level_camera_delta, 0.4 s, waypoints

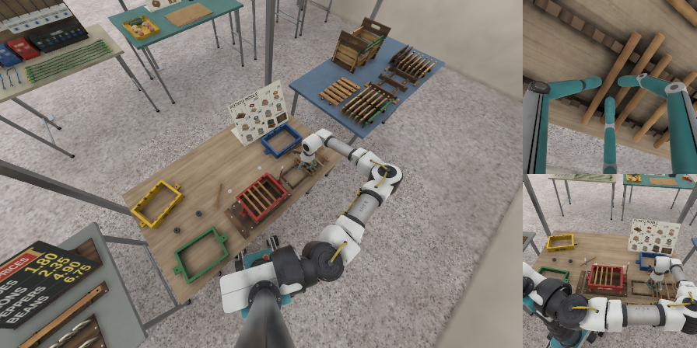R 279 1024 550, 9 99 8, 75 -12 65, 28, tips 0 -20 200, 18 10 200, -18 10 200. Base. Camera 1054, 0 90 44, 100 0 0

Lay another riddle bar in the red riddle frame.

R500508500500500500499t500502500i499499500m501499500 B500500499
